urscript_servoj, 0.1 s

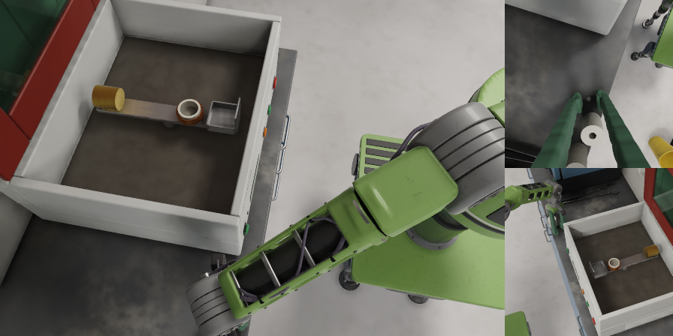R joints 54 74 49 0 57 102, 519 -608 21, 0 0 -100, -41 91 0, 34. Torso joints 153. Camera 576 -552 939, -43 -7 -90, -18 98 1
servoj([0.9353, 1.2902, 0.8551, 0.0009, 0.9927, 1.7839])
rq_move(193)
set_torso([0.153])

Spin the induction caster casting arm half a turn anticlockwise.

servoj([0.9356, 1.2917, 0.8519, 0.0010, 0.9940, 1.7835])
rq_move(255)
